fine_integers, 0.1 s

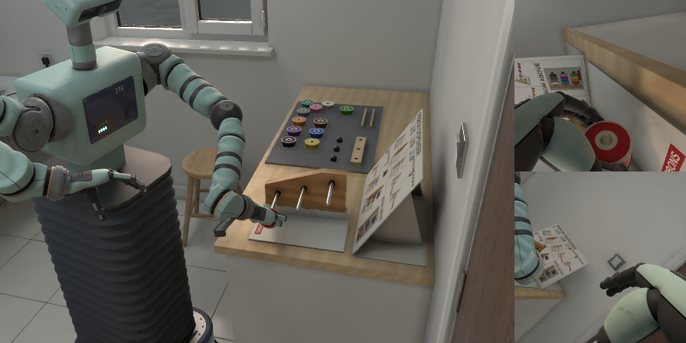R 398 -304 339, 35 36 -86, 61 61 50, 81, tips 13 -10 103, 18 89 104, 3 90 105. L 506 89 74, -27 73 -63, -96 -26 12, 50, tips 13 -10 105, 17 -72 105, 4 -73 105. Base. Camera 1052 -867 875, -44 74 -51, 87 49 -5
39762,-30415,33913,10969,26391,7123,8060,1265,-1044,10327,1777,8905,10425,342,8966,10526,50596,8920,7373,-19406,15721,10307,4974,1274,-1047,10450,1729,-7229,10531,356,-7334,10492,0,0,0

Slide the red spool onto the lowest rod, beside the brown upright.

39749,-30347,33932,10965,26389,7121,8060,1258,-1031,10331,1785,8896,10429,337,8961,10529,50057,10822,7440,-19409,15715,10351,3489,1284,-2448,10257,1747,-6396,10454,332,-6719,10437,-4,-10,0
